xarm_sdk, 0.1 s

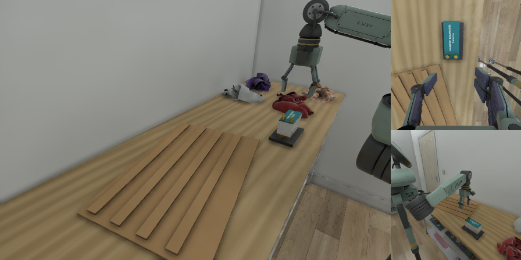R 521 -277 234, 0 0 -100, -100 -8 0, 80. Base. Camera 296 501 479, 59 -64 -49, -73 -68 0
arm.set_servo_cartesian([520.6, -276.8, 233.9, 179.9, 0.1, -85.4])
arm.set_gripper_position(564)
base.move(0.0, 0.0, 0.0)

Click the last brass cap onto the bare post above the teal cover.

finish()
